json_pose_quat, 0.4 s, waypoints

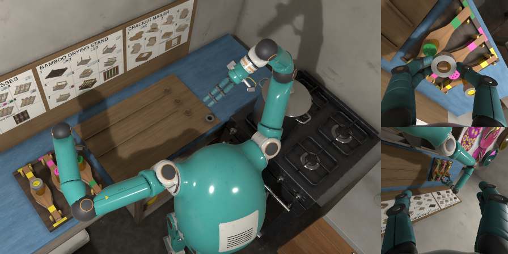R 182 37 636, 0 67 -75, -64 57 51, 126, tips 0 -75 146, 12 74 147, -12 74 147. L 318 555 191, 0 -1 -100, -89 45 0, 40, tips 0 29 145, 12 -28 147, -12 -28 146. Base. Camera -459 524 1600, 46 -31 -83, -37 -92 13
{"right": {"position": [0.182, 0.037, 0.636], "rotation": [0.122, -0.317, 0.879, 0.335], "gripper": 0.126, "thumb": [0.000, -0.075, 0.146], "index": [0.012, 0.074, 0.147], "middle": [-0.012, 0.074, 0.147]}, "left": {"position": [0.318, 0.555, 0.191], "rotation": [0.004, 0.523, -0.852, 0.002], "gripper": 0.040, "thumb": [0.000, 0.029, 0.145], "index": [0.012, -0.028, 0.147], "middle": [-0.012, -0.028, 0.146]}, "base": [0.000, 0.000, 0.000]}

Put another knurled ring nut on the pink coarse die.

{"left": {"position": [0.310, 0.618, 0.193], "rotation": [0.001, 0.614, -0.789, -0.001], "gripper": 0.025, "thumb": [0.000, 0.011, 0.140], "index": [0.012, -0.014, 0.143], "middle": [-0.012, -0.014, 0.143]}}
